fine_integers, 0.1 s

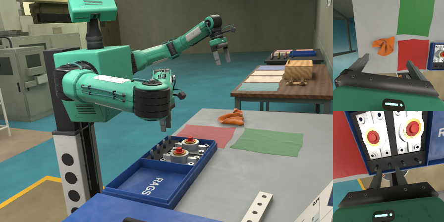R 361 -48 123, 0 -1 -100, -17 -98 1, 39. L 562 405 330, 24 -9 -97, -33 -94 0, 110. Base. Camera 714 -1173 526, -28 92 -27, 96 27 -7
36126,-4811,12346,31227,-2727,-68,3870,56235,40472,33047,30267,-5192,3916,11000,0,0,0

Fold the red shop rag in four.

36104,-4764,12358,31228,-2726,-67,3870,56206,40524,33044,30273,-5197,3922,11000,951,5322,-627
